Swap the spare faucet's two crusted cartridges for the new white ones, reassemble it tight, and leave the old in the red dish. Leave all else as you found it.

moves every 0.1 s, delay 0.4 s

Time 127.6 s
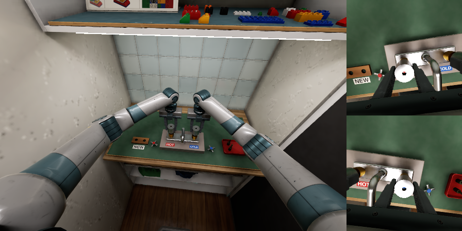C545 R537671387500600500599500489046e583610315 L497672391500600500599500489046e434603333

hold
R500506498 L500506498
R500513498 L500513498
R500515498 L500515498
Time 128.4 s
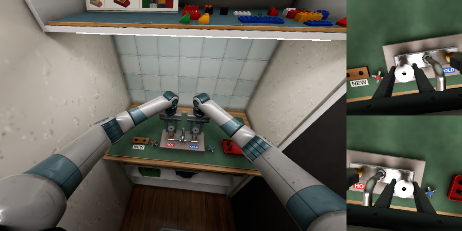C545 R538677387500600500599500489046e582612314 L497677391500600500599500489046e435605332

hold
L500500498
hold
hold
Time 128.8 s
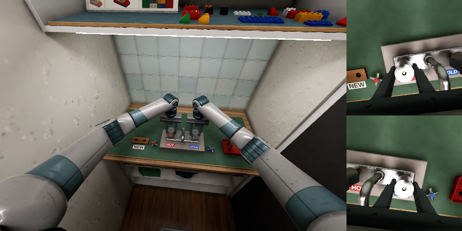C545 R537680387500600500599500489046e582613313 L497680391500600500599500489046e436606331

hold
R500505498 L500505499
R500510498 L500510499
R500513498 L500513499
R500511499 L500510499
L500506499
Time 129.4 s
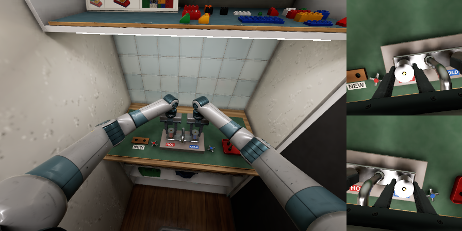C545 R538681387500600500599500489046e581613313 L497681391500600500599500489046e436606331

R500502499500500500518 L500502498500500500518
hold
hold
hold
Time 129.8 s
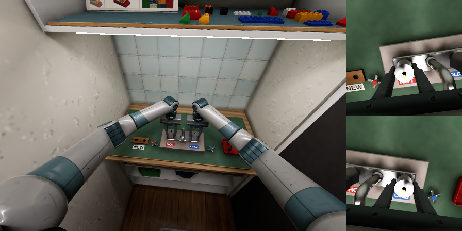C545 R538685387500600500599500489046e580615313 L497685391500600500599500489046e437608330

hold
hold
R499494498 L500493499
R500488498 L500487499
R500478498 L499477499e497489506
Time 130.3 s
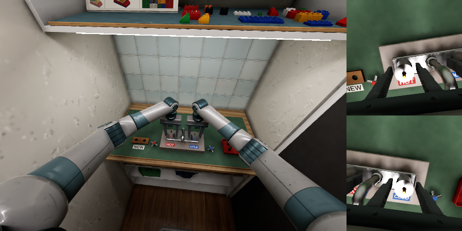C545 R538685387500600500599500489064e580615313 L497685391500600500599500489064e438608330

R500469499e506487508 L500469499e495486508
R500462499 L500462499e495483509
R502459498500498500496 L497460497500502500496
R512469491500489500500 L482471493500514500500
R524484484500478500500 L465489487500528500500
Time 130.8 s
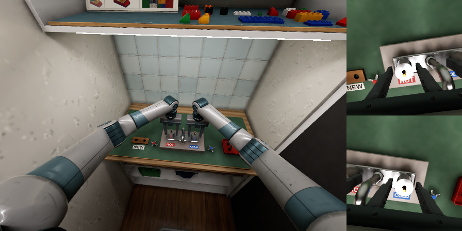C545 R537681387500600500599500489064e582613313 L497681391500600500599500489064e436606332

R535503478500467500500 L451511482500543500500
R539517475500459500500 L446528479500553500500
R540528474500455500500 L445541479500559501500
R539534475500453500500 L449546480500560501500
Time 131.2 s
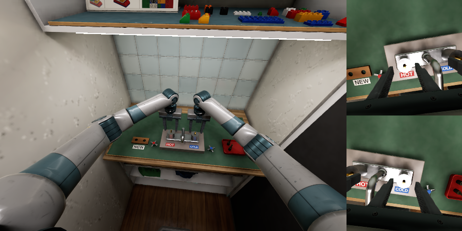C545 R539670386500600500600500495060e588610314 L495670390500600500598500481060e428602333

R537537476500452500500 L458543484500556500500e469504488
R535538477500453500500 L469536488499549500500
R529535481500456500500 L481523493500533500500
R522528486500462500500
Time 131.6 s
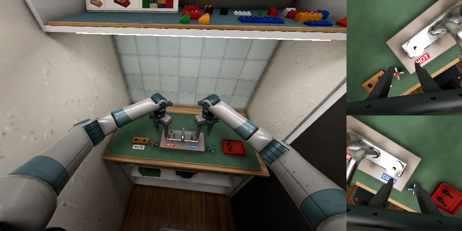C545 R552675378500600501592500539060e602612307 L478679384500600501572501430060e412605328

R513518491500475500500
R506509495500487500500 L499500498500502500500
hold
hold
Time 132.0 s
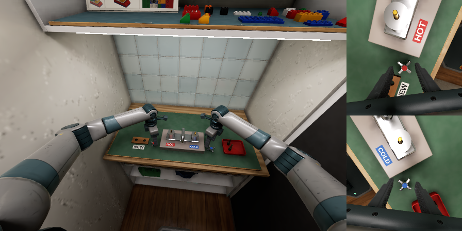C545 R563688371500600500556500583060e611613301 L468691381500600500528500404060e405605325

hold
hold
R500510499 L500510499
R500520499 L500520499
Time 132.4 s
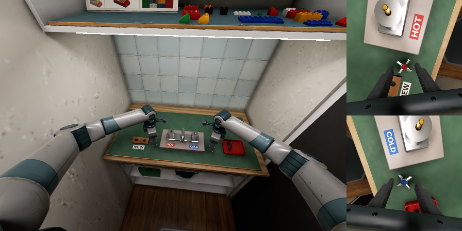C545 R565691370500600500547500588060e612613300 L467691381500600500526500403060e405605325

R500524498 L500524499
R500520499 L500520500
R500514499 L500514500
R500510499 L500509499
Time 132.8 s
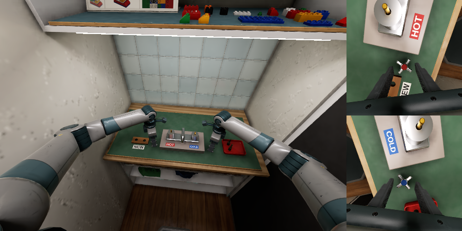C545 R565694370500600500546500589060e611614300 L467694381500600500526500403060e406606325

L500505498
hold
hold
hold
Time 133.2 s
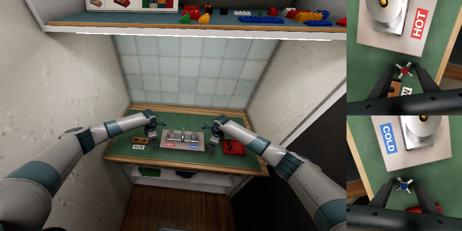C545 R565700370500600500547500588060e610616299 L467700381500600500526500403060e408609324

R499499499500499499460 L500499499500500500460
R499499499500499499460 L500499499500500500460
R500499499500500500460 L500499499500500500460
R500499499500500500490 L500499499500500500490
R500499499500500500490 L500499499500500500490
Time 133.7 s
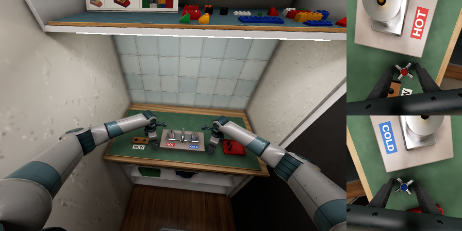C545 R565700370500600500547500588060e609616299 L467700381500600500526500403060e408609324

R500499499500500500490 L500499499500500500490
hold
hold
hold
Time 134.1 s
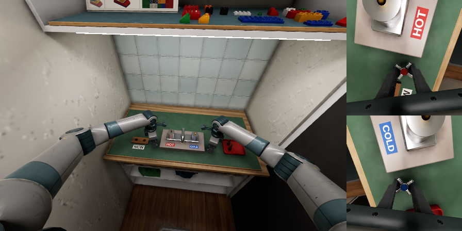C545 R565700370500600500546500589037e609616299 L467700381500600500526500403036e408609324

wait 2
R500492499 L500492499
R499484499 L500484499
R495470502500504500500 L504470501500496500500
R489460505500508500500e500485512 L510459502500492500500
R481452510500512500500 L519451506500488500500
R474449514500514500500 L527449509500486500500
R468449517500515500500 L535450510500485500500
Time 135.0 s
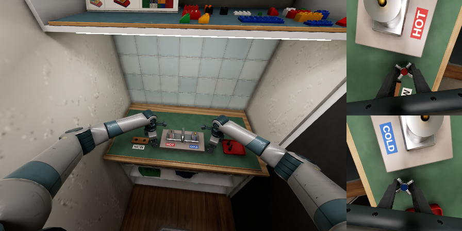C545 R565698370500600500546500589037e610615299 L467698381500600500526500403036e407608324

R465451520500516500500 L539451512500484500500
R462454522500516500500 L542455513500483500500e539481521
R460460523500516500500 L545461514500484500500
R459474523500515500500 L546474514500485500500
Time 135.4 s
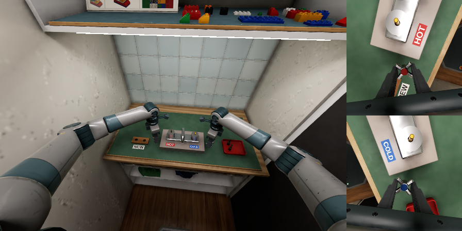C545 R558683374500600500558500582037e607610306 L474683383500600500538500408036e411603329

R461489522500513500500 L543489513500487500500
R472501515500509500500 L530501509
R485506508 L516507504
R495506502 L506506501501498500500
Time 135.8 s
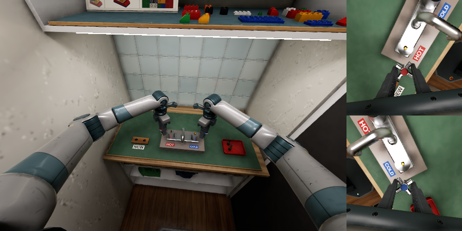C545 R546669381500600500571500570037e596605314 L488669388500600500555500416036e423597334

hold
hold
hold
hold
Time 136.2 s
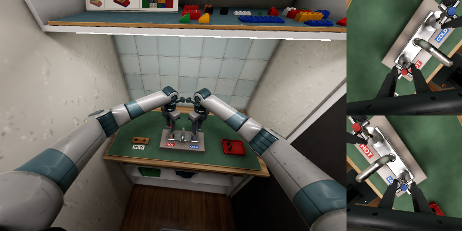C545 R538669386500600499578500563037e587604317 L497669391500600500562500422036e432597335

hold
R499500499 L499500499
R499501498 L499501498
R499504498 L499504498
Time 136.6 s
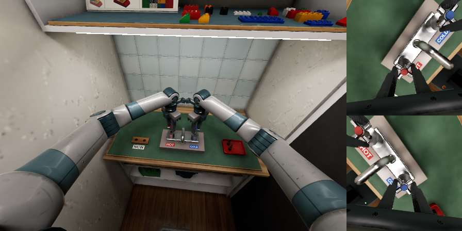C545 R538670387500600500578500563037e587605317 L497670391500600500563500422036e432598335

R500506498 L499506498
hold
R500502499
hold
hold
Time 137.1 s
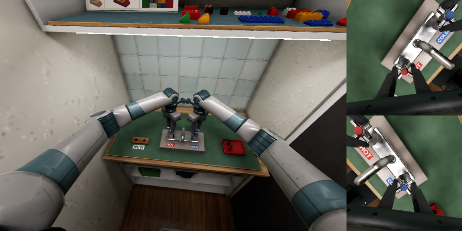C545 R537671387500600500578500563037e587605317 L497671391500600500563500422036e432598335

L500501499
hold
hold
R500505499 L500505499
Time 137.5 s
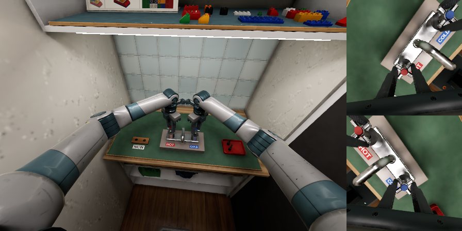C545 R537672387500600500578500563037e587605317 L497672391500600500563500422036e432598335

R500509499 L500509499
R500513499 L499513499
R500515499 L499515499
R500518499 L499517499
R500519499 L499517499
L499514499
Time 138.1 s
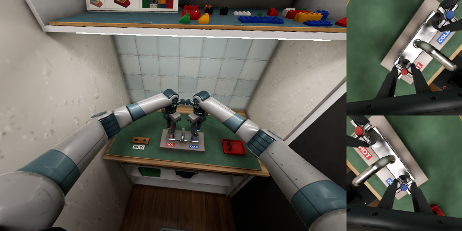C545 R538673387500600500578500563037e586606318 L497673392500600500563500422036e433599336

R500512499 L499513499
R500506499 L499506499
R500499499 L499499499
R500497499 L499498499
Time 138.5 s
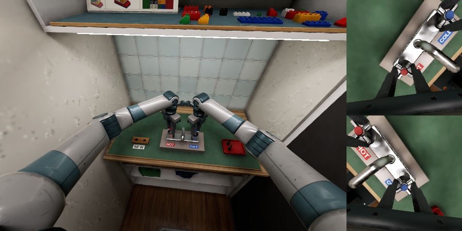C544 R538675389500600500578500563037e585607319 L497675393500600501563500422036e434600336

hold
hold
hold
R500497499501500500522 L499498499501500500522
